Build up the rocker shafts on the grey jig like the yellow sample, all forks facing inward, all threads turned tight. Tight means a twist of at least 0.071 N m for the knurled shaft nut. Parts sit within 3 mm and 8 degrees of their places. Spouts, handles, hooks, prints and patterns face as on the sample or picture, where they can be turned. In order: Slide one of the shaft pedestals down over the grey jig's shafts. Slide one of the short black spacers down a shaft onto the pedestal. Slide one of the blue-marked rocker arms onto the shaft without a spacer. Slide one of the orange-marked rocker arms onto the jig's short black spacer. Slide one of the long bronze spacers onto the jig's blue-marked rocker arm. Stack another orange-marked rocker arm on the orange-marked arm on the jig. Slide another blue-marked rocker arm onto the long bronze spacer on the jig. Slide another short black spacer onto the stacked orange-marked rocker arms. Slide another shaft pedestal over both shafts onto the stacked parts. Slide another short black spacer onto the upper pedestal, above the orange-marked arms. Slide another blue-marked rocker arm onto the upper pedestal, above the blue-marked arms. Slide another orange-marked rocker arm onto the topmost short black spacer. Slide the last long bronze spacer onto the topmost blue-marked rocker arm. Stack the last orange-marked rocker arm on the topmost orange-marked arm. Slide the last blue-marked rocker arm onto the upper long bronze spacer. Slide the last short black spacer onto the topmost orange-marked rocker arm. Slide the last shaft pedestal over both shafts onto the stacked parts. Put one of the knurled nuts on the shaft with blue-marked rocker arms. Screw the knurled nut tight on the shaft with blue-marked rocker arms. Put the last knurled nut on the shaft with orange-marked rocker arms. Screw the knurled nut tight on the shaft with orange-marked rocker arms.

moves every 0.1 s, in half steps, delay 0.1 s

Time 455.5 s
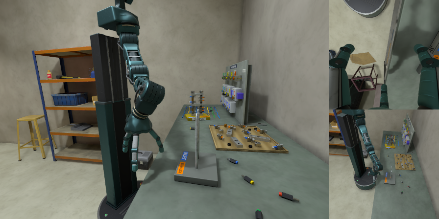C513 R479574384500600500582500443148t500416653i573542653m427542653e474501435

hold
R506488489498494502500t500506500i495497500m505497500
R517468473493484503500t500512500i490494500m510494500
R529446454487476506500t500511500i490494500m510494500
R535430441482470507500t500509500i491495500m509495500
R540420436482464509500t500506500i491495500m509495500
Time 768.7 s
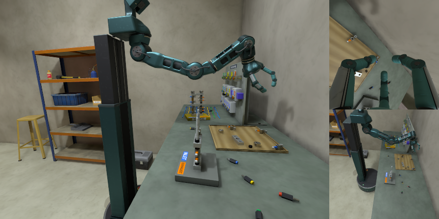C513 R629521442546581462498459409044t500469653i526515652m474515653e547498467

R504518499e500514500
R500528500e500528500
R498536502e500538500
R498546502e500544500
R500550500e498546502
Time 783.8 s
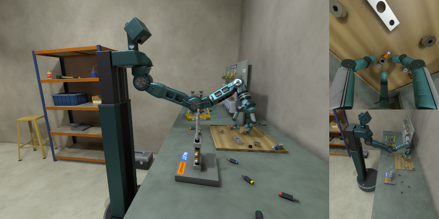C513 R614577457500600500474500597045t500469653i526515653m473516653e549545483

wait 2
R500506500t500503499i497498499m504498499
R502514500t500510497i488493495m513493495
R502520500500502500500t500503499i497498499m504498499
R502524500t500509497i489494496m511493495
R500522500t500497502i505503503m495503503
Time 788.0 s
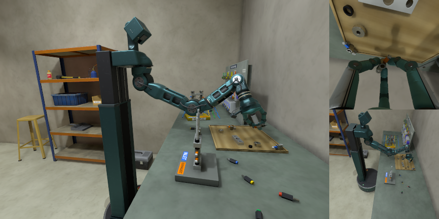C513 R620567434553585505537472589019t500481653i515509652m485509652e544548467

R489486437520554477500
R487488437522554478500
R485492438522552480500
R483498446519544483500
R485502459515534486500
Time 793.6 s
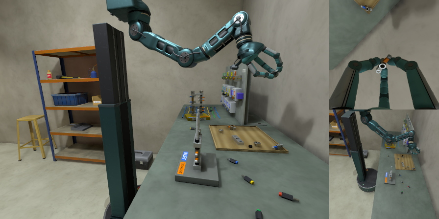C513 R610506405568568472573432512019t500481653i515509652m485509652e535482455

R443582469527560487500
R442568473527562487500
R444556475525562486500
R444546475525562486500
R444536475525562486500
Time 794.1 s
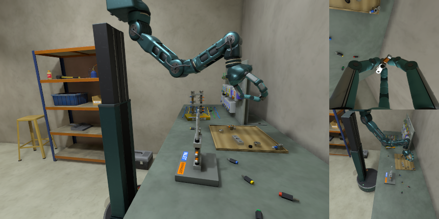C513 R593527396553570452551428452019t500481653i515509652m485509652e522496454

R444526475523562486500
R444518475523562486500
R441510477523564486500
R443500477521564486500
R442494475521564486500
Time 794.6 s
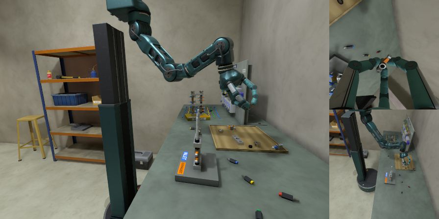C513 R578531390533575442508437423019t500481653i515509652m485509652e517499453

R444490475519562485500
R444486475519562485500
R446484474517564485500
R448482474517564485500
R447480476517564483500
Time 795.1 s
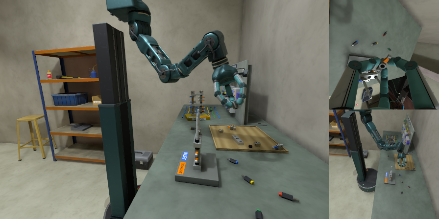C513 R562528383509582444452454425019t500481653i515509652m485509652e511500449

R447476478520564481500
R447476480522562482500
R446476484523560484500
R446476486525560484500
R443476490528560483500
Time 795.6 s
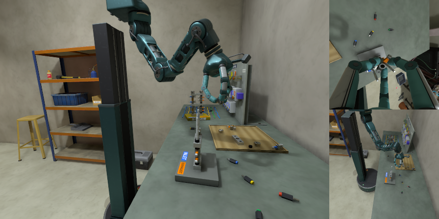C513 R547522378495592461411478459019t500481653i515509652m485509652e505499443

R440480493530560483500
R438492495532558483500
R440502497531556485500
R445508498527548487500
R457510500522538490500
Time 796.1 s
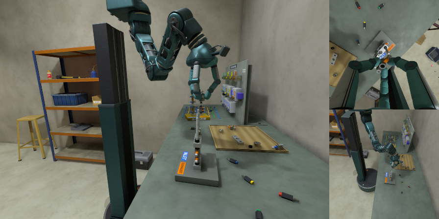C513 R531520377497600492400497508019t500481653i515509652m485509652e496497436

R478508500513522494500
hold
hold
hold
hold
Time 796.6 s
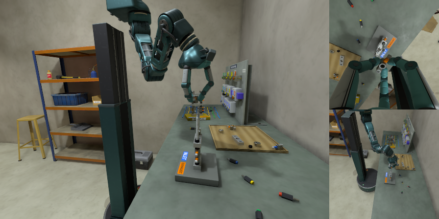C513 R527521377500600500402500522019t500481653i515509652m485509652e492497435

hold
hold
R501506494502500500500
R502514488504500501500
R503520482504500499500
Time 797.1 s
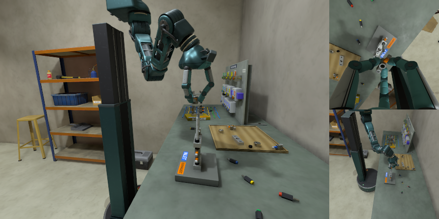C513 R527522376500600501402500522019t500481653i515509652m485509652e492497435

R504524480504500499500
R503524486
R501520492
R500512498
R500504502500500500500
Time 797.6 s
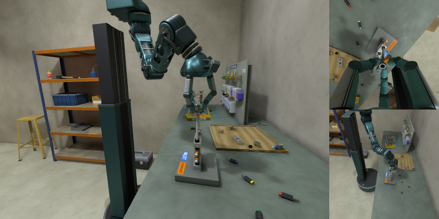C513 R528528373500600504402499522019t500481653i515509652m485509652e492495433

hold
hold
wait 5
R502498500
hold
hold
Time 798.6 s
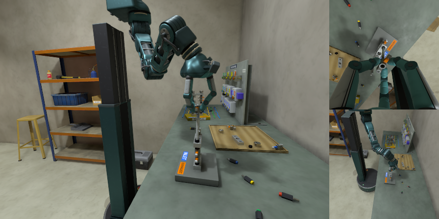C513 R528528373500600504402499522019t500481653i515509652m485509652e492495433

hold
R500502500
R500506500
R500512502
R500516500
R502518500
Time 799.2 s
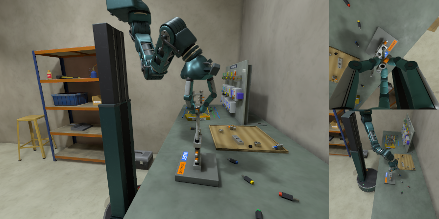C513 R528531373500600504402499522019t500481653i515509652m485509652e492496434

R502516500
R500514500
R500512500
hold
hold
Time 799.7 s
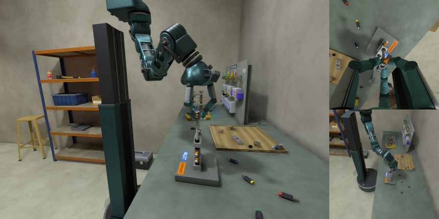C513 R528534373500600504402499522019t500481653i515509652m485508652e492497434

hold
R500512502
R500526502
R500540500
R500548500
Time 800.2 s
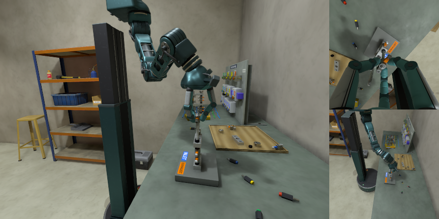C513 R528538373500600504402499522019t500481653i515509652m485508652e491498435

R500546500
R502542500
R500534502
R500526502
R500518500
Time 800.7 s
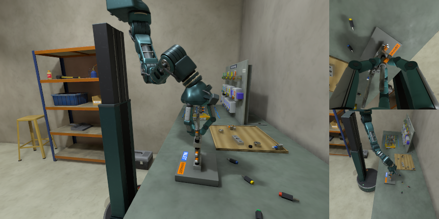C513 R528549373500600504402499522019t500481653i515509652m485508652e491500437

R502512500
hold
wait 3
Rt500500499i501500499m499501499
Rt500495500i506503500m494503500
Rt500492500i508505500m491505500
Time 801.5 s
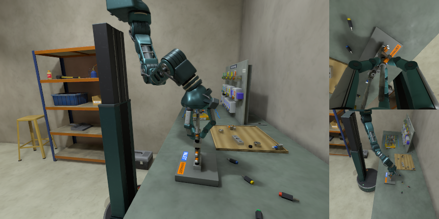C513 R528552373500600504402499522020t500481652i515509652m485509652e491500437

Rt500492500i508505501m491505501
hold
Rt500498500
Rm499500500
hold
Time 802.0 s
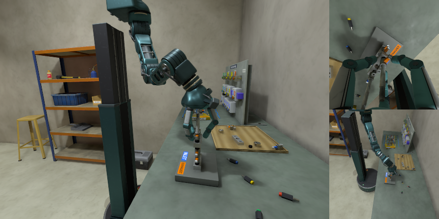C513 R528552373500600504402499522040t500472652i524514653m476514652e491500437

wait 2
R500498500
R500494500
R500478500
R500458500
R500430500
R502410502
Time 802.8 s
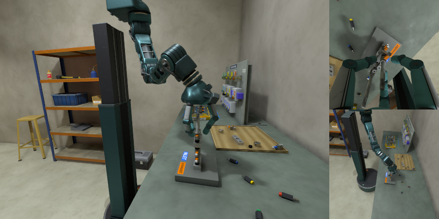C513 R528547373500600504402499522040t500472652i524514653m476514652e491499437

R511400506498498498500
R528406515498494498500
R561436534496486499500
R590468551492480499500
R602494564492478497500
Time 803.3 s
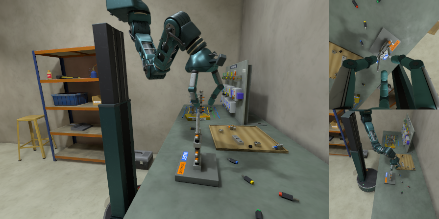C513 R535523376502600501401501516040t500472652i524514653m476514652e496495434

R601506569492478497500
R596514575494476497500
R588516577494476497500
R573512568496480497500
R555510555498486498500
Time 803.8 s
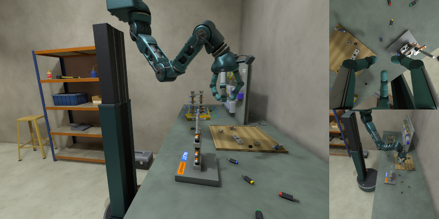C513 R564525397505600494400504492040t500472652i524514653m476514652e509500447

R531506530500492498500
R508502510
hold
hold
hold
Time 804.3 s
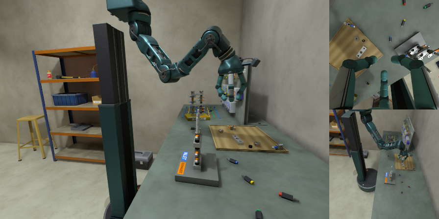C513 R569526403506600495401505487040t500472652i524514653m476514652e511500449

hold
R502508500e500506500
R500522500e500520500
R500536500e500536500
R500546500e500544502
